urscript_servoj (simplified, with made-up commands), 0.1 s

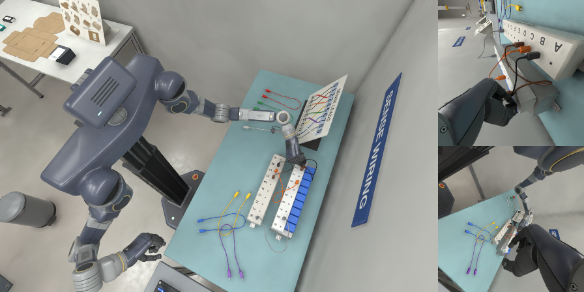R joints 106 56 -51 122 120 -106 -89, 280 -304 347, 56 10 -82, -18 98 0, 14, tips 15 26 124, 15 68 125, 6 43 74, -10 40 66, -22 39 59. L joints 49 38 -38 59 -100 63 38, 633 311 114, 81 1 -58, 0 100 3, 0, tips 15 -41 122, 15 -62 128, 7 -45 63, -10 -43 56, -22 -42 51. Torso joints 737. Base. Camera 574 -204 1222, -29 35 -89, 89 44 -12
right: servoj([1.8559, 0.9858, -0.8872, 2.1309, 2.0954, -1.8573, -1.5611])
right: rq_move(217)
right: set_thumb([0.015, 0.026, 0.124])
right: set_index([0.015, 0.068, 0.125])
right: set_middle([0.006, 0.043, 0.074])
right: set_ring([-0.010, 0.040, 0.066])
right: set_little([-0.022, 0.039, 0.059])
left: servoj([0.8472, 0.6557, -0.6705, 1.0332, -1.7521, 1.0997, 0.6699])
left: rq_move(255)
left: set_thumb([0.015, -0.041, 0.122])
left: set_index([0.015, -0.062, 0.128])
left: set_middle([0.007, -0.045, 0.063])
left: set_ring([-0.010, -0.043, 0.056])
left: set_little([-0.022, -0.042, 0.051])
set_torso([0.737])
set_base([0.000, 0.000, 0.0000])

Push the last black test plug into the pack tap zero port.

right: servoj([1.8521, 0.9884, -0.8875, 2.1314, 2.0946, -1.8542, -1.5579])
right: set_little([-0.021, 0.039, 0.059])
left: servoj([0.8409, 0.6591, -0.6718, 1.0196, -1.7567, 1.0931, 0.6700])
left: set_thumb([0.020, -0.071, 0.105])
left: set_index([0.024, -0.015, 0.102])
left: set_ring([-0.010, -0.043, 0.055])
left: set_little([-0.021, -0.042, 0.051])
set_base([0.000, 0.000, -0.0002])
